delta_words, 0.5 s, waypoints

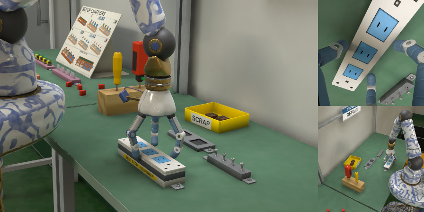R 2 420 1059, -1 100 0, 85 1 52, 83, tips 0 -51 146, 43 25 146, -42 25 146. Base. Camera 467, 1 28 96, 100 -3 0

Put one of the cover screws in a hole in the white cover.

R up 12 cw 1 open 1t500501500i501500500m500500500 B500500500
